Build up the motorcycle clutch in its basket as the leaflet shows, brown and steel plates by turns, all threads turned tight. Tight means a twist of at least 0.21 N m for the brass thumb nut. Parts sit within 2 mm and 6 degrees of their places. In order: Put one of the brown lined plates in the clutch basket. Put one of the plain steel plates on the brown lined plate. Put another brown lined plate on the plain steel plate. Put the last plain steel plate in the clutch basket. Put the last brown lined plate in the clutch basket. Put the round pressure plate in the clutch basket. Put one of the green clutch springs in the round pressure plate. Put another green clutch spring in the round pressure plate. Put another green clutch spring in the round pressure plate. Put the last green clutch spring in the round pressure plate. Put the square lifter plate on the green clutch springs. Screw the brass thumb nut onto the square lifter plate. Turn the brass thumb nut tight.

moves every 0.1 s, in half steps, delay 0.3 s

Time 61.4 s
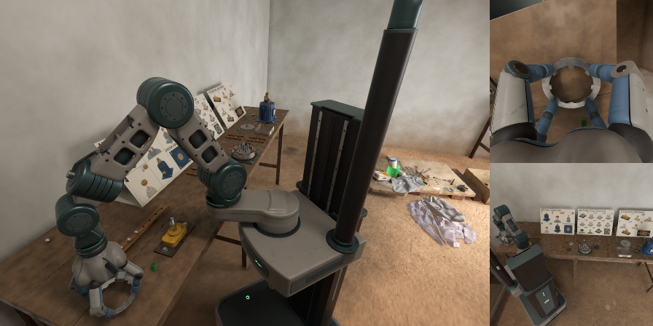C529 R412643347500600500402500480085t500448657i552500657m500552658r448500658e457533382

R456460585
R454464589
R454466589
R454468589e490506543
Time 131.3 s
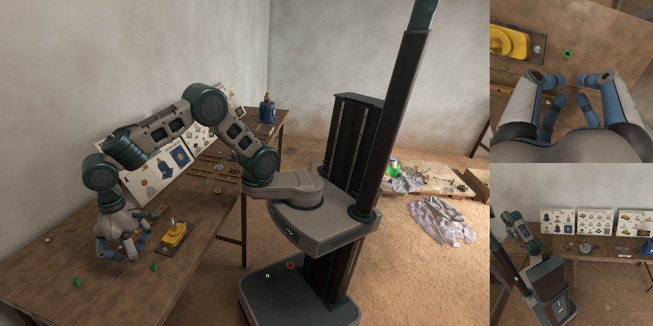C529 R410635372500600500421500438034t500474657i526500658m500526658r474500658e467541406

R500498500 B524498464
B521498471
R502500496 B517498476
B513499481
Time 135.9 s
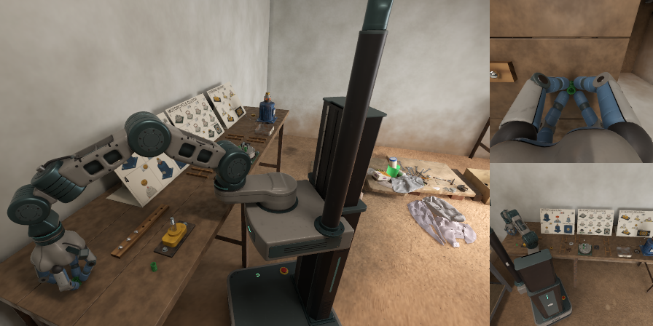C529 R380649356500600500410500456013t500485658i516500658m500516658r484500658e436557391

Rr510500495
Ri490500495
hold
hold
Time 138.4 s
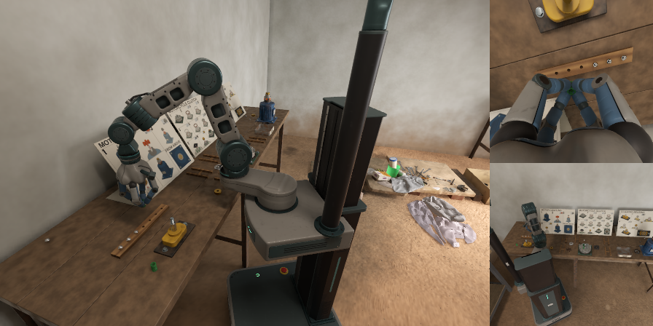C529 R409629423500600500402499481010t500486656i515500656m500515656r485500656e472528439

R549494598500510500500
R549494596500510500500
R551494597501510498500
R552494595503510499500
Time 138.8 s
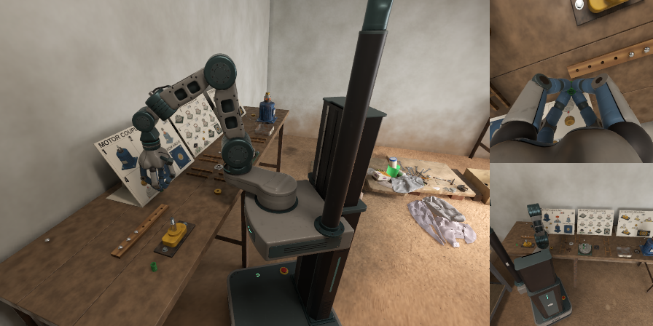C529 R419628444500600499401500489010t500486656i515500656m500515656r485500656e483527448

R552494595503510499500e545498533
R555494594501510498500
R557496595500510500500
R557496593500512500500
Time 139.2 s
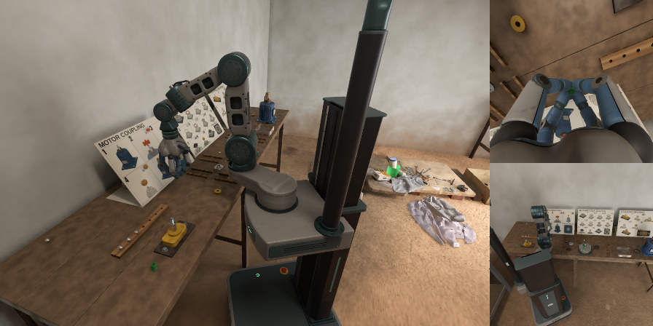C529 R428627462500600500400500495010t500486656i515500656m500515656r485500656e491526453

R558496591501510498500
R558496591501510498500
R559496589502510501500
R562494588502512501500
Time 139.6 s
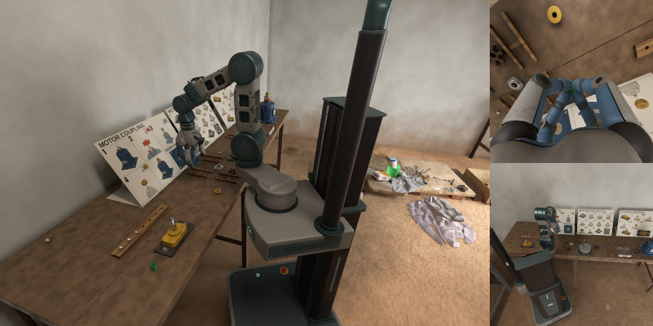C529 R442625484500600499400500504010t500486656i515500656m500515656r485500656e501526460

R563496589501512498500
R561496590501510498500
R562496588500510500500
R564494587502512501500t500507496r509500496
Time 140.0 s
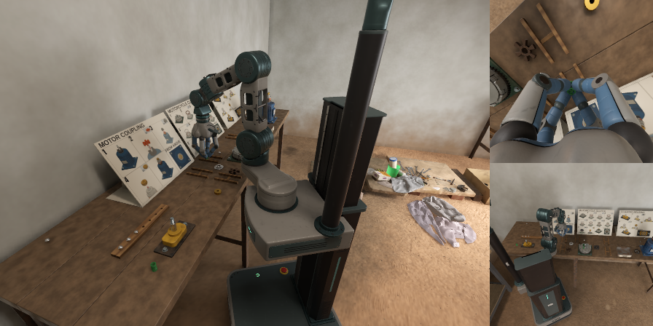C529 R455624504500600500401500511010t500486656i515500656m500515656r485500656e506526465

R563494589502510501500
R563494589501510498500
R564496587501510498500
R565496585502512501500
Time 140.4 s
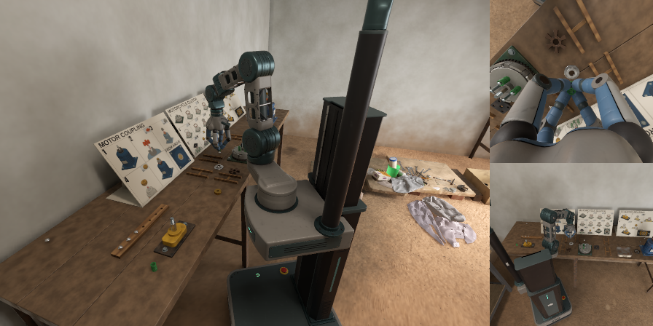C529 R468623523500600500402500519010t500486656i515500656m500515656r485500656e508527473

R564496583502512501500
R558496576503510499500
R549498567503508499500
R538500552500506500500
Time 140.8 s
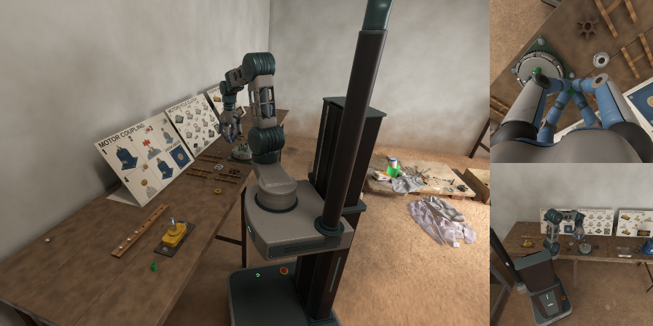C529 R482622541500600499404500527010t500486656i515500656m500515656r485500656e511529483

R529504539500504500500
R516510522
R508512508
R502508501
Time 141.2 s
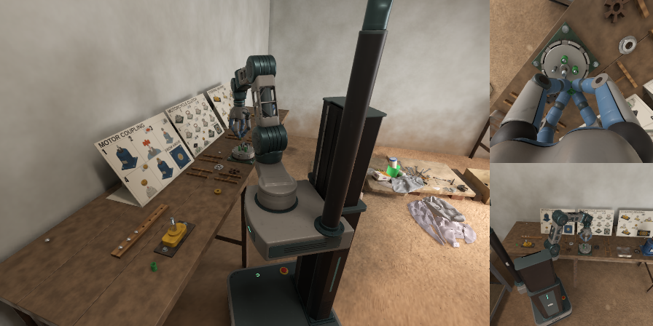C529 R491622555500600499405500532010t500486656i515500656m500515656r485500656e513532492

hold
hold
hold
hold
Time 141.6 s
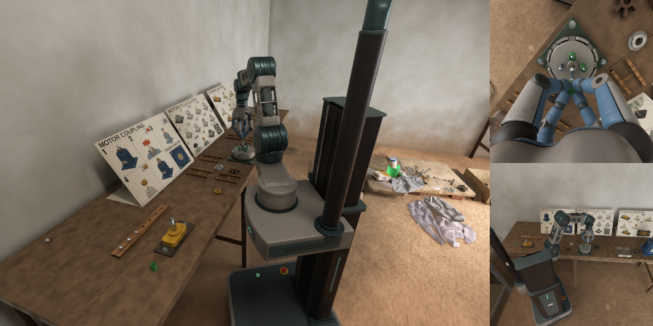C529 R493624557500600499405500532010t500486656i515500656m500515656r485500656e513533493

R497504501
R497508503i491501496r509501496
R497508503
R497508501
R497510501
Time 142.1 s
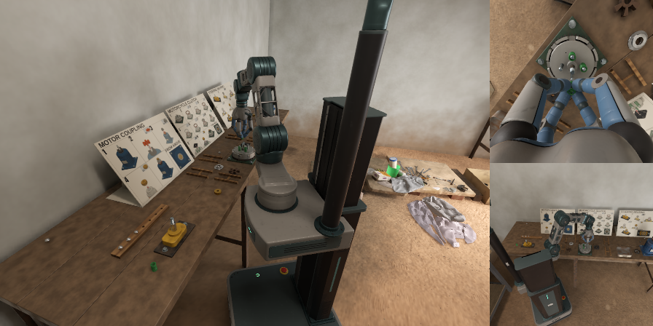C529 R493625557500600500405500532010t500486656i515500656m500515656r485500656e513533493

R498512499
R500510500i490501495r510501495
R500510500
R500510500
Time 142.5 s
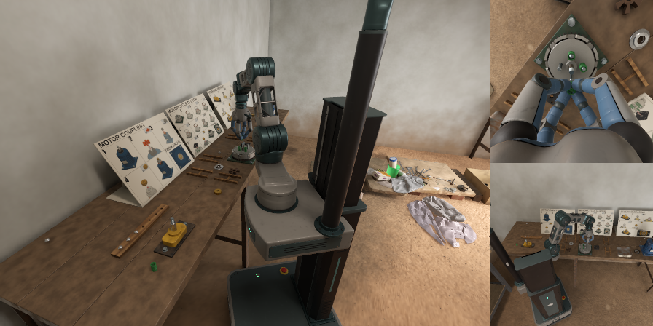C529 R492627557500600500405500532010t500486656i515500656m500515656r485500656e512533494

R500510500
R500510500
R500510500
R500512500
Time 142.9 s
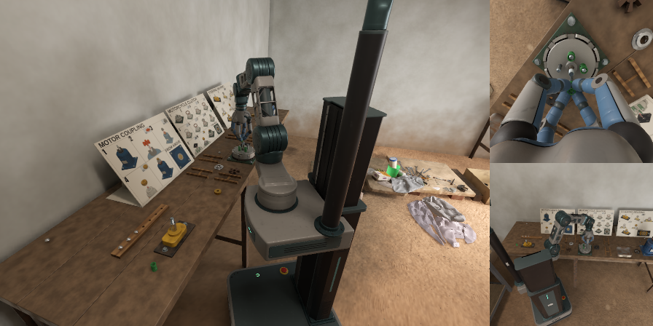C529 R492629557500600500405500532010t500486656i515500656m500515656r486500656e512534495

R501510498i490501495r510501495
R501510498i490501495r510501495
R500510500i490501495r510501495
R500510500i490501495r510501495
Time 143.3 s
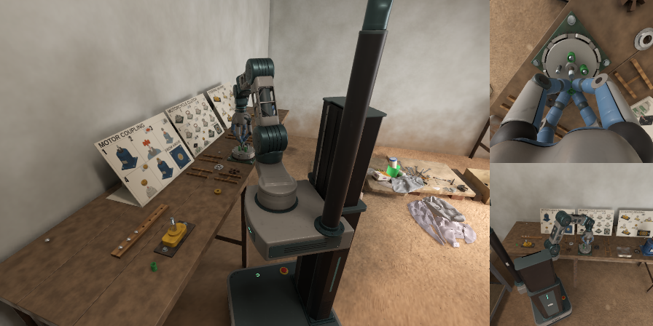C529 R492632557500600500405500532010t500486656i515500656m500515656r486500656e512534496

R500510500i490501495r510501495
R500510500i490501495r510501495
R500512500i490501495r510501495
R500512500i490501495r510501495
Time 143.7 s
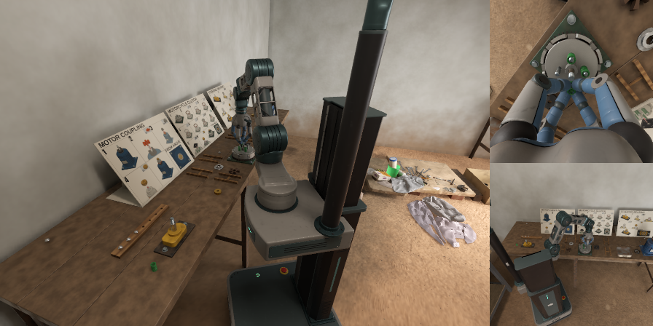C529 R492634557500600500405500532010t500486656i515500656m500515656r486500656e511535497

R500510500i490501495r510501495e507502505
R500508500i490501495r510501495
R500508500i490501495r510501495
R498506499i490501495r510501495
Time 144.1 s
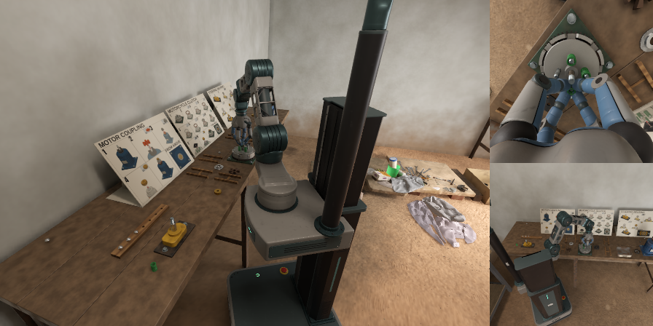C529 R492636557500600500405500532010t500486656i515500656m500515656r486500656e512535498

Ri490501495r510501495
Rt500507497i490501495m500490495r510501495
Ri490502495r510502495
Rt500505498i493501497m500492497r507501497
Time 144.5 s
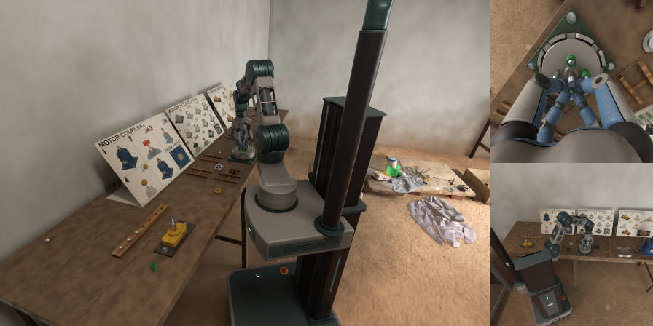C529 R492638557500600500405500532010t500486656i515500656m500515656r486500656e512536498

Rt500502499i498500499m500497499r503500499
Rt500499500i501500500m500501500r499500500
Rt500498500i502500500m500501500r499500500
Rm500501499
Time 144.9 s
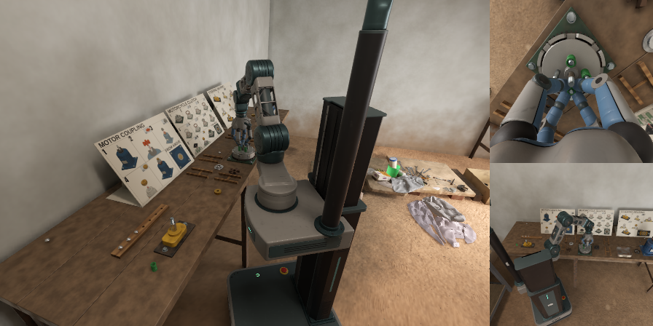C529 R492638557500600500405500532010t500486656i515500657m500515657r485500657e512536498

hold
Rt500495500i506500500m500505500r494500500
R501490498t500489501i511500501m500509501r489500500
R501478498t500487501i513500501
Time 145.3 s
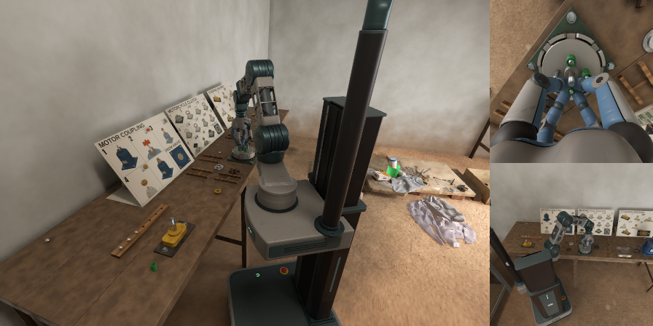C529 R492638557500600500405500532014t500484656i516500657m500517657r484500657e512536498

R501462498t500488501i512500501m500506500r494500500
R499452497t500491501i509500501m500503500
R491454490t500499501i502500501
R480464476500498500500t500504500i497500500
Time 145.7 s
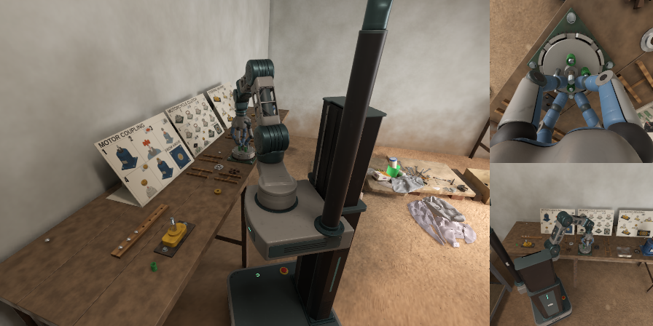C529 R492635557500600500405500532031t500474657i525500657m500524657r474500657e512535496

R464472453500496500500t500505500i496500500
R452476435500494500500
R444478423500494500500
R439478416500494500500
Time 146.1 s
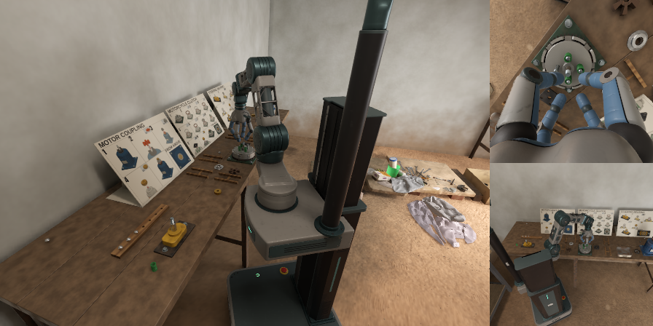C529 R489626553500600500405500531036t500471657i529500657m500526657r473500657e512531490

R436480413498494499500
R436482413498492499500
R437484415498492499500
R438484414498494499500
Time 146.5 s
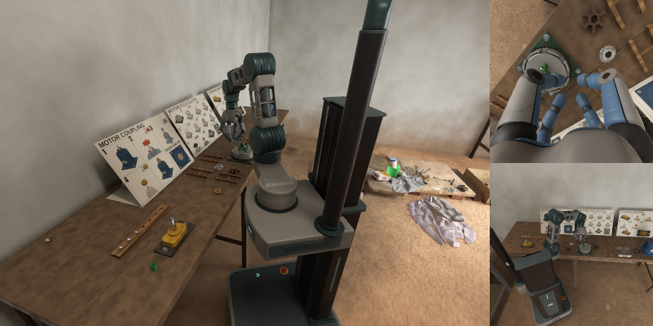C529 R477621537500600501404500527034t500473657i527500657m500526657r473500657e510527477

R438484414497494501500e500498461
R438486414499492502500e500500465
R438486412500492500500e495500467
R437486409498494499500
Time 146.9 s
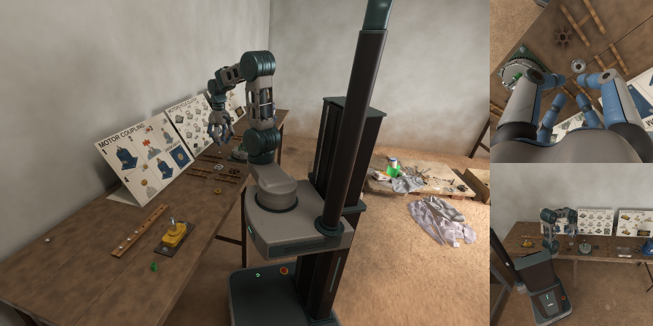C529 R464617518500600501403500523034t500473657i527500657m500526657r473500657e508526466

R439486410497494501500
R443488411497494501500
R444490408498492499500
R445490406500492500500
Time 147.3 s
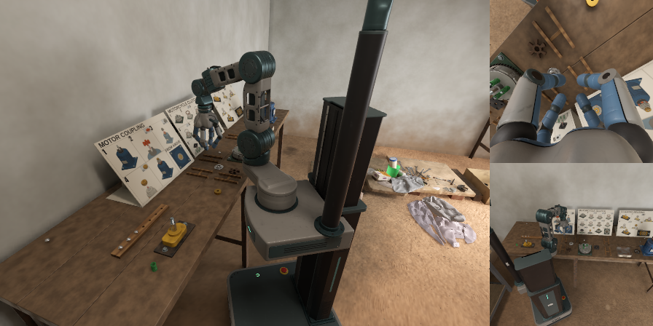C529 R451614499500600501402500518034t500473657i527500657m500526657r473500657e507526460

R448492405499494502500
R452492405497494501500
R455494404498494499500
R457496400500494500500
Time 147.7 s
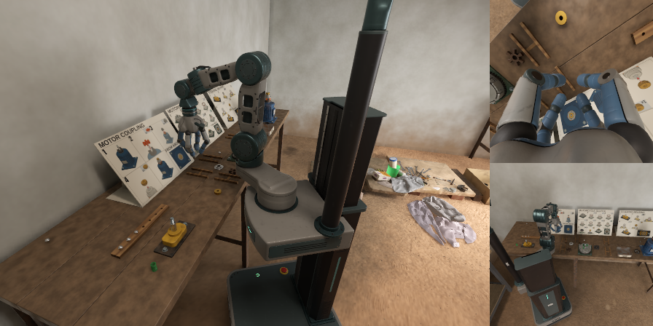C529 R439612479500600501401500513034t500473657i527500657m500526657r473500657e504526454

R462500398500494500500
R466502398499494502500
R469504397497492501500
R473506397498492499500
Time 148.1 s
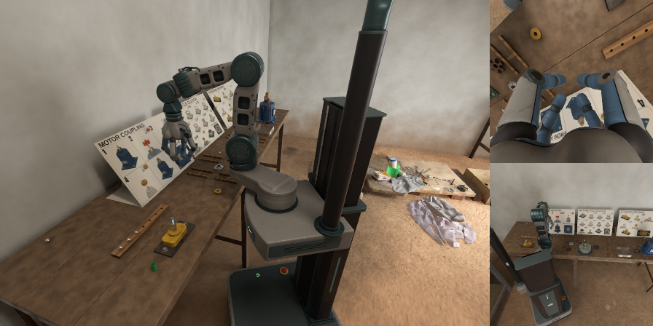C529 R430611458500600501400500509034t500473657i527500657m500526657r473500657e498526449

R479510394500492500500
R483512394499492502500e467498475
R488516394497492501500e466498474
R491520396498492499500e466500468
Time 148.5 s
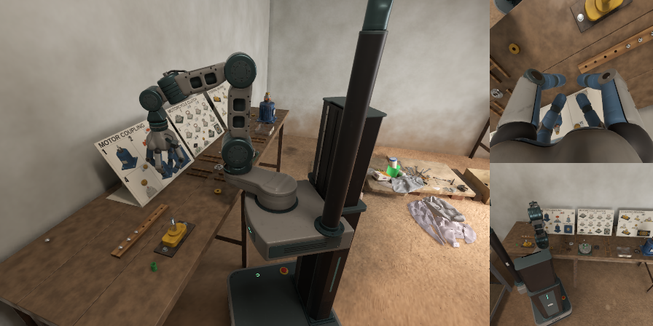C529 R424612436500600501400500504034t500473657i527500657m500526657r473500657e491526443

R498526394500492500500
R503530394499492502500
R508534398497490501500
R511536400498488499500
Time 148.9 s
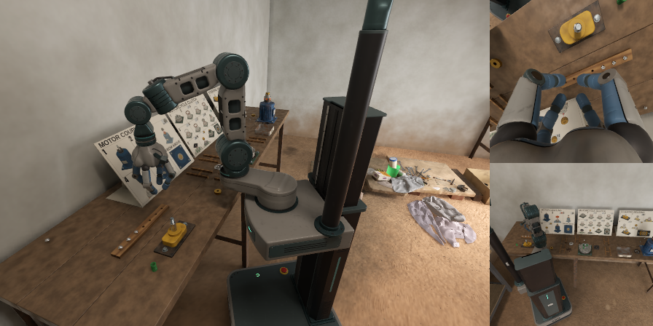C529 R422616414501600501400501498034t500473657i527500657m500526657r473500657e484526436

R515540402500488500500
R516542404499490502500
R519542412497490501500
R519540423497490501500
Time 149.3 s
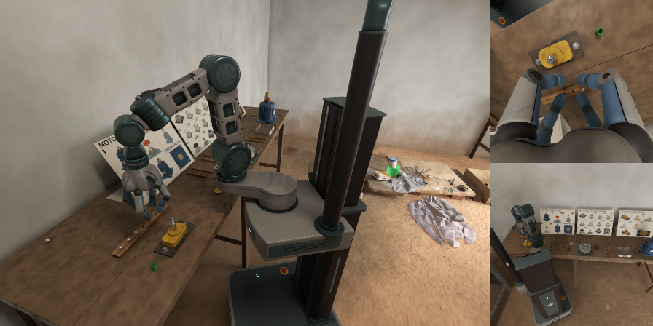C529 R423624392501600501400501490034t500473657i527500657m500526657r473500657e477527425

R516534439499492502500
R511528455500494500500
R508520471498496499500
R505514485
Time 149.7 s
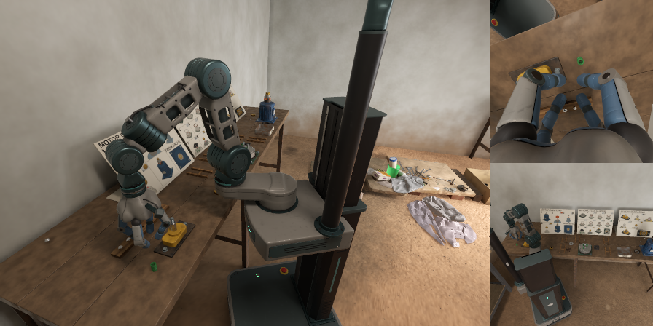C529 R427633374500600500401500483034t500473657i527500657m500526657r473500657e472528413

R502506495
R501502498
hold
hold
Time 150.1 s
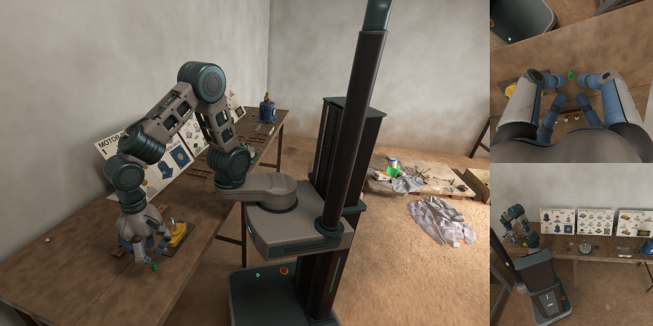C529 R429637368500600500402500481034t500473657i527500657m500526657r473500657e470529410

R501510503
R501522503
R502536501
R502542501
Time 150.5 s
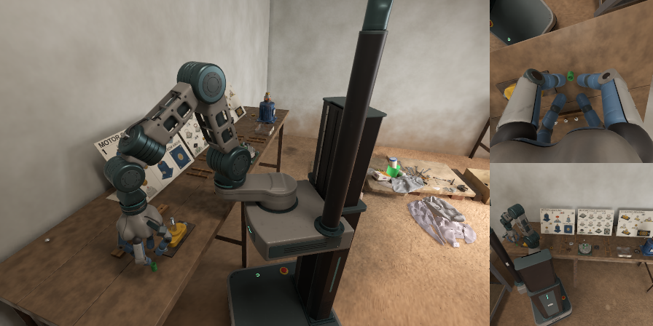C529 R429637368500600500402500481034t500473657i527500657m500526657r473500657e470529409

R502540501
R500532500
R500522500
R500514500
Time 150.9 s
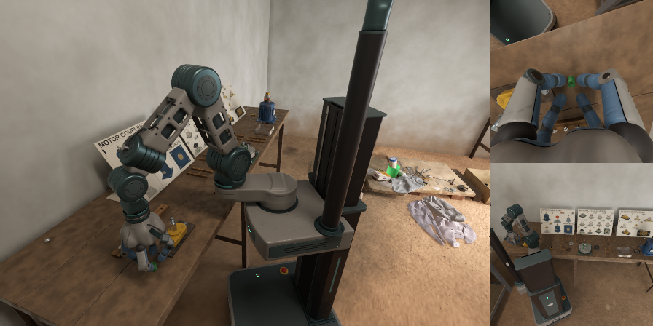C529 R430646369500600500402500481034t500473657i527500657m500526657r473500657e466531406

R500506500
R502502501500498500500
hold
Rt500506500i494500500m500494500r505500500
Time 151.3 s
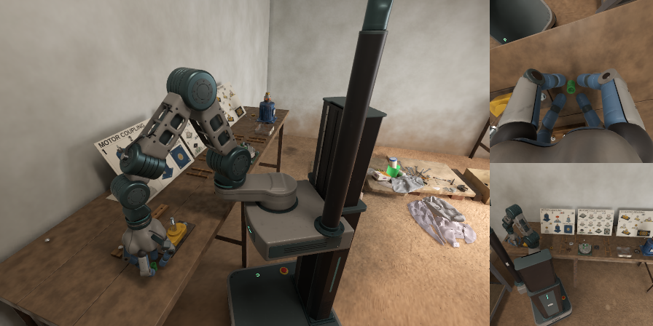C529 R429649368500600500402500481034t500473657i527500657m500526657r473500657e465532404

Rt500512500i488500500m500488500r511500500
Rt500512500i488500500m500488500r511500500
Rt500505500i492500500m500495500r511500500
Rt500504500i495500500m500495500r504500500
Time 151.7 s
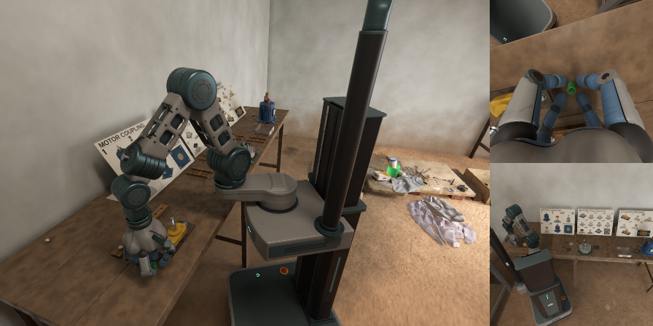C529 R430649368500600500402500480024t500479658i522500658m500521658r477500657e465532404

Rt500502499i499500499m500498499r500500499
Rt500505498i494500497m500493497r504500498
Rt500507496i489500494m500489494r509500495
Rt500508496i487500493m500487493r512500494
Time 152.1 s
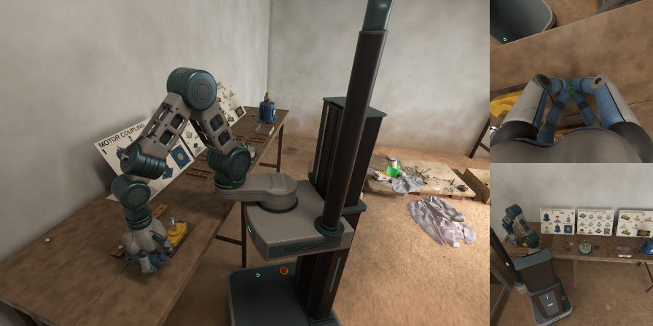C529 R430649368500600500402500480012t500485658i516500658m500516658r484500658e465532404

hold
hold
R499490502r510500495
R499476502i489500494
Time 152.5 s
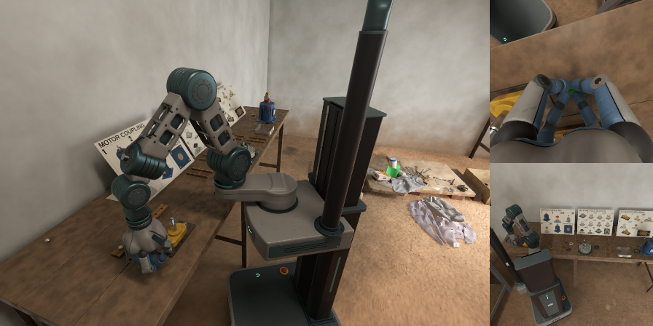C529 R430649368500600500402500480010t500486657i514500657m500515657r485500657e465532404

R498460505500502500500
R494448513
R487442536500506500500
R480442561500508500500
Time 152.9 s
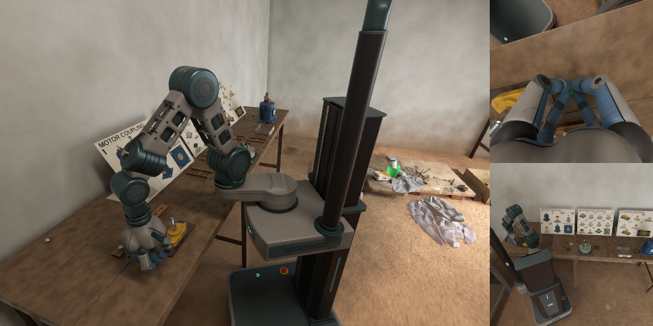C529 R430646369500600500402500480010t500486657i514500657m500515657r485500657e466531405

R477446582500510500500
R477452592500512500500
R477456597503512499500
R480460600503512499500
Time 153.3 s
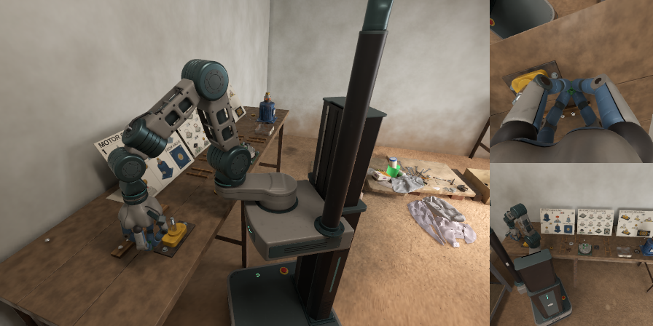C529 R426634378500600500401500485010t500486657i514500657m500515657r485500657e472528415

R484466602500512500500e524496559
R488468606500512500500
R492472608500510500500
R497476606503510499500
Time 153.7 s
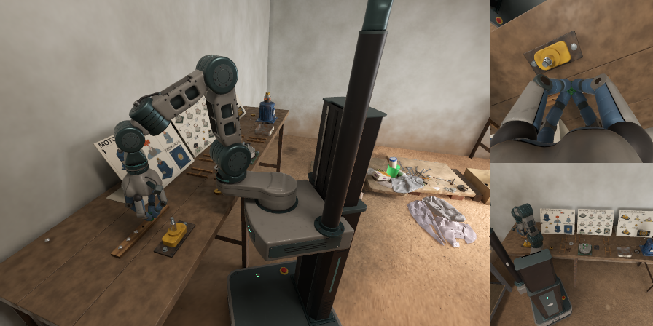C529 R421624402500600500400500495010t500486657i514500657m500515657r485500657e479526431

R505478607503510499500
R513482609500508500500
R520486607500508500500
R525488607
